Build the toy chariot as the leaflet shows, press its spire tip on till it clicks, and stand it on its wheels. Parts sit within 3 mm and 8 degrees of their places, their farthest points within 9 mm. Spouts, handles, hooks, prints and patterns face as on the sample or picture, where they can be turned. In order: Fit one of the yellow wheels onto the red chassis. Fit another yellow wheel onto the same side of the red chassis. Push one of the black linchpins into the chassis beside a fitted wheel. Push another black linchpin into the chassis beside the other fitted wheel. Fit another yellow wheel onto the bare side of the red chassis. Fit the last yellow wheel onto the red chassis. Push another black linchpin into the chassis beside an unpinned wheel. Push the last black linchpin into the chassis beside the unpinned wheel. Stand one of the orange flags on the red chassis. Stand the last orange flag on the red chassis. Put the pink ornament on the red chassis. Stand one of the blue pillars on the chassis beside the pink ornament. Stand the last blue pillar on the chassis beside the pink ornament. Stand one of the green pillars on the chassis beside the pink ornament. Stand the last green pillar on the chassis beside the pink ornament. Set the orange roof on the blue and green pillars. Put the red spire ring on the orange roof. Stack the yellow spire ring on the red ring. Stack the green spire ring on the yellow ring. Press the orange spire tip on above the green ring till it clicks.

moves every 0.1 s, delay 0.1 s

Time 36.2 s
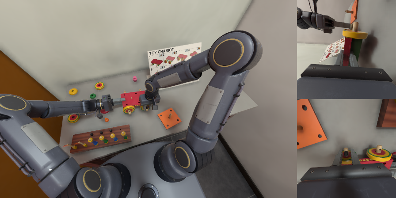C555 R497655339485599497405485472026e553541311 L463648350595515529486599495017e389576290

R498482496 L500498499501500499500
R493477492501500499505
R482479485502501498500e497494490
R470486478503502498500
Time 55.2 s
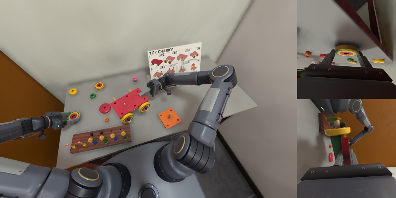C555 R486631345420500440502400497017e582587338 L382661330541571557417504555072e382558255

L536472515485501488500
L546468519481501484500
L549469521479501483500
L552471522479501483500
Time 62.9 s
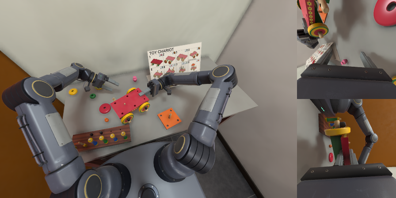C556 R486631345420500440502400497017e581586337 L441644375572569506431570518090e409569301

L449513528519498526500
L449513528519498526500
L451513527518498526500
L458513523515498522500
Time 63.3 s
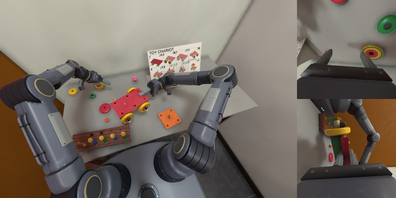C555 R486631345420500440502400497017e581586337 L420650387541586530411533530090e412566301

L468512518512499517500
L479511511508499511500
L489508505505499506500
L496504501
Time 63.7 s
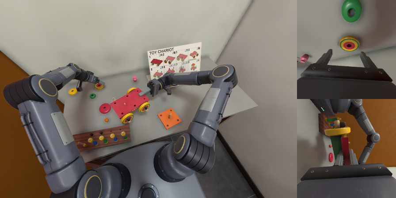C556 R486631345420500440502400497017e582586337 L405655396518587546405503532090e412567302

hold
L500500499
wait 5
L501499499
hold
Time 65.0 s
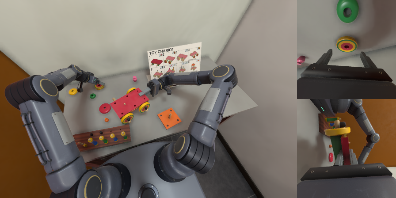C555 R486631345420500440502400497017e581586337 L404657396516587547405500532090e412568302

L501508499500500501500
L501511499
L500512499
L500511499
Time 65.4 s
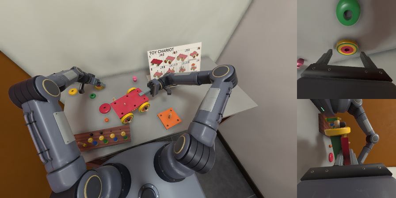C556 R486631345420500440502400497017e581586337 L404661397515587547405500532090e412569303

L500508499
L500503499
hold
L500499499
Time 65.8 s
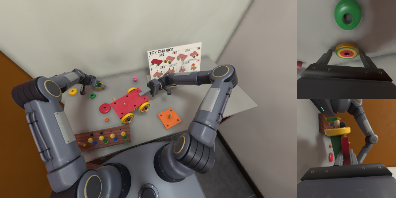C555 R487631345420500440502400497017e581586337 L404664397515587547405500532090e411571304

L500499499500500500470
hold
hold
hold
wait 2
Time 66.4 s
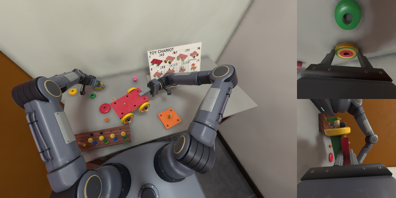C555 R487631345420500440502400497017e582586337 L404664397515587547405500532073e412571304

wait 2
L501496498499500499500
L503493495498500497500
L509489489493501494500
L515486482488501490500
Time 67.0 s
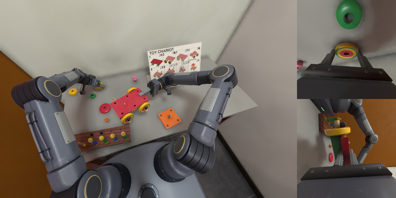C556 R486631345420500440502400497017e581586337 L405663396517587546405502532072e411571304

L521484475483501486500
L526482468478501482500
L530482465476502479500
L531482465475502479500
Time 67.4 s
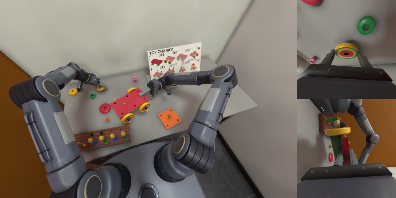C555 R486631345420500440502400497017e581586337 L414657386535591524409528529072e412570303

L530482465475501479500
L530480465474501479500
L529480465475502479500
L530479465475502478500
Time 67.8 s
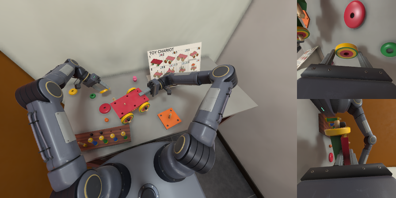C555 R486631345420500440502400497017e581586337 L426649372562578491423562514072e410575306

L529478465475502478500
L527479467476501479500
L526481469479501482500e497507503
L522485474483501486500e500502501
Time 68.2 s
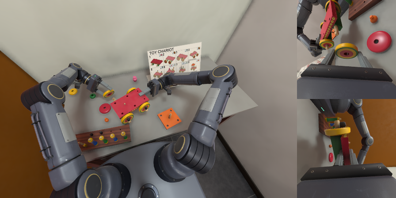C556 R487631345420500440502400497017e582586337 L439640357581547466446583488072e407580307

L516489481489501491500
L509494487495501495500
L504497493
L502499497
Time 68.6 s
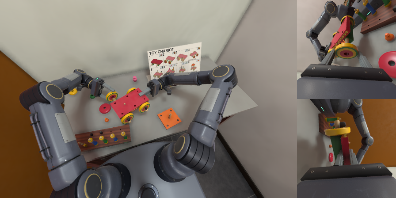C556 R486631345420500440502400497017e581586337 L446636349586528458458587473072e407579307

L501500498
hold
hold
hold
L501500497
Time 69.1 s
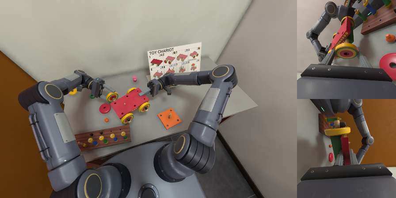C555 R486631345420500440502400497017e581586337 L446636348586528458459587473072e407579306

L502500495500499500500
L503500495
L503499495
L503499495
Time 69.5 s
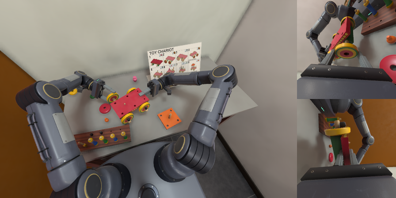C555 R487631345420500440502400497017e581586337 L447636347587528459459587473072e407578306

L503499494
L503500494
L503500495
L503500495
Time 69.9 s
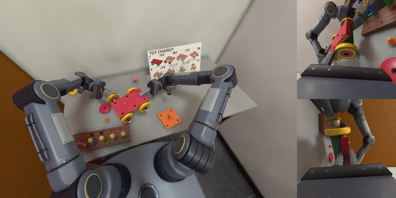C555 R487631345420500440502400497017e581586337 L449636345587528459459587473072e407576305

L504499495
L504499495
L503499495
L503499494
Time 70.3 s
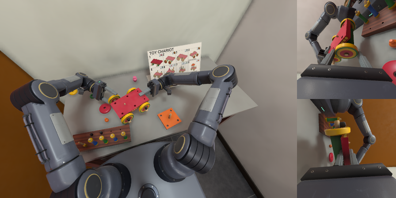C555 R487631345420500440502400497017e581586337 L450636343587528459459587473072e407574304

L503500494
L503500495
L503499495
L503499495
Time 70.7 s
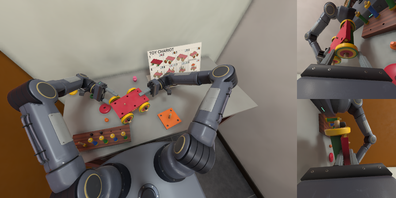C555 R487631345420501440501400497017e581586337 L452636342587528458459587473072e407573303

L503499495
L503500495
L503500495
L502500496
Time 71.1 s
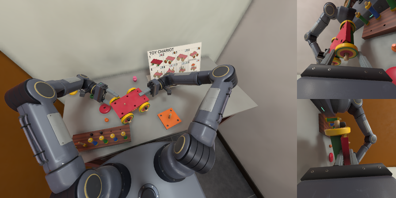C555 R487631345420500440502400497017e581586337 L453636340587528459459587473072e407572302

hold
L500499499
hold
L500499499500500500513
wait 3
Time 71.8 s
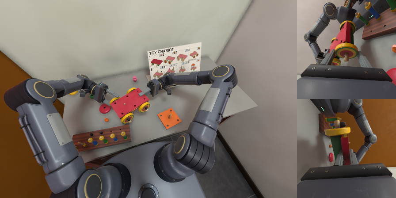C555 R487631345420500440502400497017e581586337 L453636339587528458459587473072e407571302

hold
L499500499
hold
L496498500
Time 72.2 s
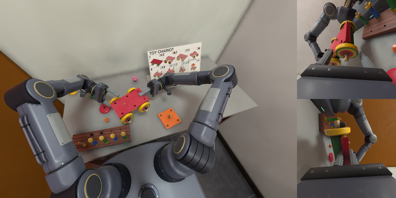C555 R486631345420500440502400497017e581586337 L453636339587528458459587473085e407571302

L492496502
R499499498499501502500 L484493503501500502500
R499500498499503501500 L479491502502500505460
R498502498499506500500 L478488494505501510460
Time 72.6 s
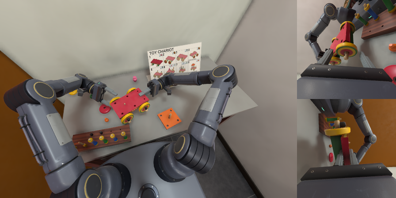C555 R486631345420500440502400497017e582586337 L451635340586528458459587473085e406572302

R497504497499508500500 L480487485508501515460
R496506496500510499500 L485489473511501521500
R495508496500513498500 L489493464513501526500
R495509496500516498500 L492500460513502527460
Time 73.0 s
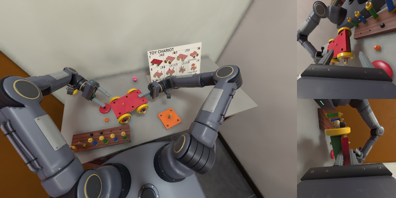C556 R485634344413503450498400497017e585585334 L441630335577551462440578483074e408558291

R495510496499517498500 L492507460513502528471
R494510497499517498500 L491514461514502528500
R495510496499515498500 L490520463514502527500
R496511496500513498500 L490526466513501527500
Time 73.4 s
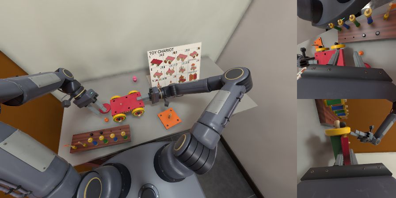C555 R482640344404509475491400498017e591584330 L437633318548584475413549498038e415539269

R497510497500511499500 L491529470512501526500
R498508498499509500500 L492528476511501523500
R498507498499507501500 L493526480509501519500
R499506498 L496519487506501512500
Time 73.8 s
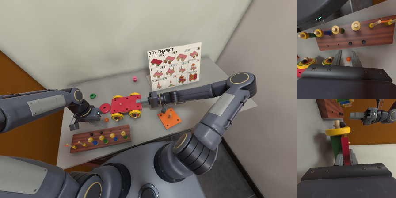C555 R481645343401514493486401500017e597588327 L433645306512599492401513505031e420533254

R499504498500501502500 L498513493504501507500
R500502499
R500500499 L499502498
hold
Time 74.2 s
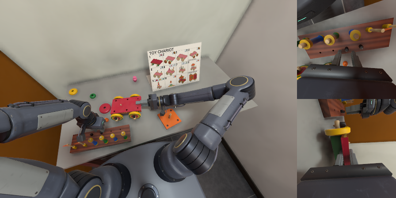C555 R481648343401515496485401501017e598592327 L432652302500600499400500507031e422532254

R499499499501500502500
hold
R500498499
hold
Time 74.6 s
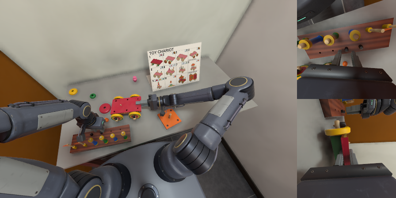C555 R480648343401514496486401500017e599593327 L432652302500600499400500507031e422532255

hold
hold
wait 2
R499497499
hold
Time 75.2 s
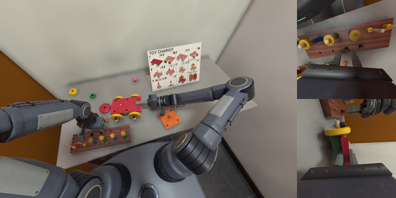C555 R481648343401514496486401500017e599593327 L432652302500600498400500507031e422532255

hold
hold
L500501499
L500504499
L500509498
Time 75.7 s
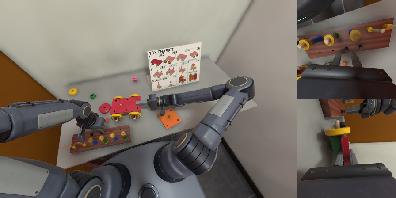C555 R480648343401515496485401500017e598593327 L432652302500600499400500507031e422532255

L500512498
L500512499
L500511499
L500507499
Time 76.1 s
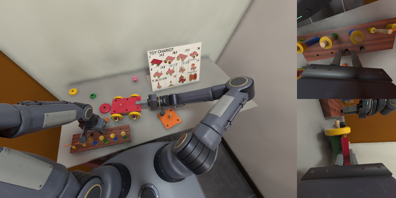C555 R480648343401514496486401500017e598593327 L432657302500600498400500507031e423533260

L500504499
L500501499500499500500
hold
hold
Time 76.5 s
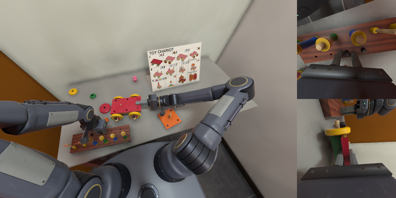C555 R480648343401514496486401500017e598593327 L432659302500600498400500506031e423534262

L500500499500500500469
hold
hold
hold
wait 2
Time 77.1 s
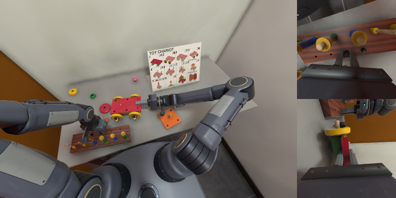C555 R480648343401514496486401500017e598593327 L432659302500600498400500506014e423534263

hold
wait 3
L499495499
L499490499
L500483499
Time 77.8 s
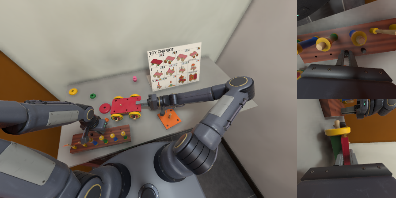C555 R480648343401514496486401500017e598593327 L432658302500600498400500506013e423534262

L501476500
L502470502
L505467506500500499500
L511466515500499498500
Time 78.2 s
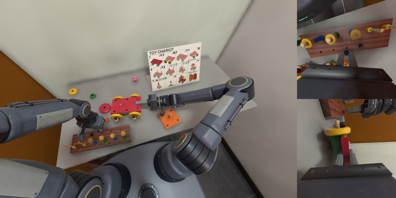C555 R480648343401514496486401500017e598593327 L432649303500600498400500506013e422532252

L517467525500499498500
R500498499 L523470533500498498500
L528472540500498497500
L531477544500498496500
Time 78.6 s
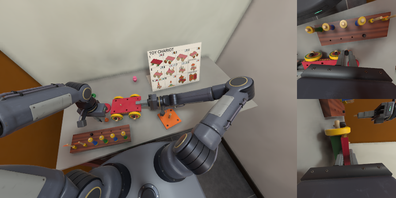C555 R480648343401514496486401500017e598593327 L439635313502600498400503504013e423531251

L533482547500498496500e520504536
L534488548501498497500
L534494548501497497500
L534502548501497496500
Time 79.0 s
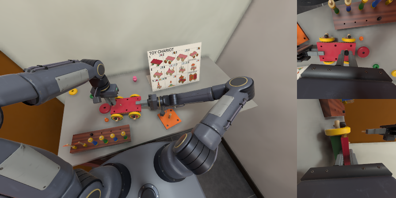C555 R480648343401514496486401500017e598593327 L453627333507600498400507501013e431533266

L532508547501498496500
L531516544501498496500
L528523538501498497500
L521528528501498498500
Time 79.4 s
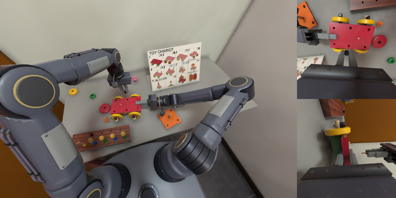C555 R480648343401514496486401500017e598593327 L468630354513599498401513497013e440542285

L514529518
L508524508
L503516502
L500508499
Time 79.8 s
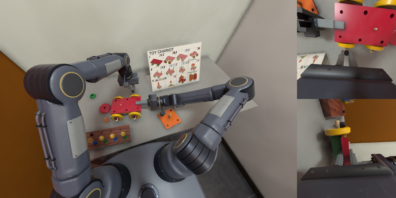C555 R480648342401514496486401500017e598593326 L475641363514599499401514496013e445550296

L499502498
hold
hold
hold
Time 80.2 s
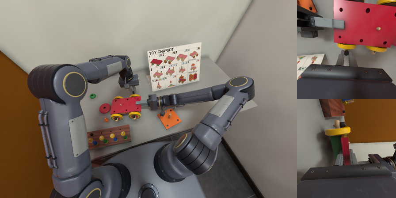C555 R480648343401514496486401500017e598593326 L476644363514599499401514496013e445551296

L499499499500500499500
L500500499
L500501500500500500500
L500502501
L500504500
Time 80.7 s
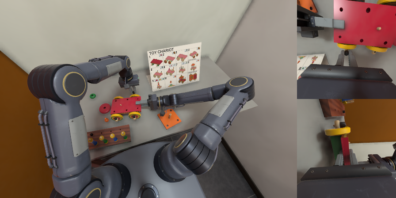C555 R480648343401514496486401500017e598593327 L476644363515599499401515496013e445551297

L500505499
L500505498
L500504498
L501504499
